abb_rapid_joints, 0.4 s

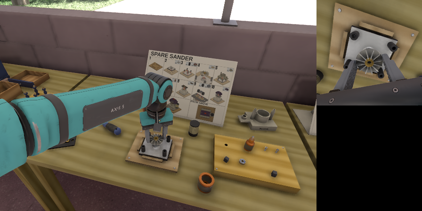R joints 12 -5 110 0 75 -52, 584 -114 910, 0 0 -100, -64 76 0, 54. Camera 138 -316 1434, 73 32 -60, 41 -91 1
MoveAbsJ [12.2,-5.1,110.3,-0.1,74.7,-52.3], vmax, fine, tool0;
g_MoveTo 54.3;

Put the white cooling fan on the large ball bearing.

MoveAbsJ [12.5,-5.1,111.2,-0.1,73.8,-52.6], vmax, fine, tool0;
g_MoveTo 44.4;
